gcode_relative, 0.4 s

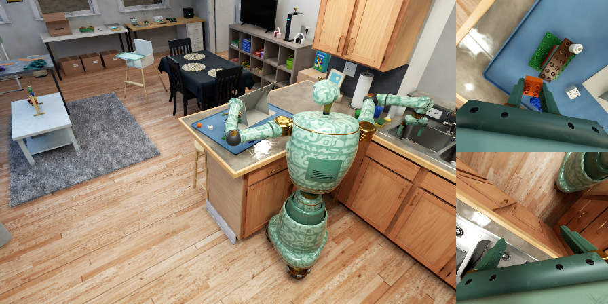R 207 -567 180, 0 0 -100, 0 100 0, 110. L 219 536 95, 0 -1 -100, 98 -18 0, 31. Base. Camera -1340 400 1098, 79 10 -60, 12 -99 0

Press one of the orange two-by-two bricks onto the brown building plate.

T2 G91 G1 X48.6 Y25.4 Z1.6 A0.4 B-0.4 C-16.1 S0.0
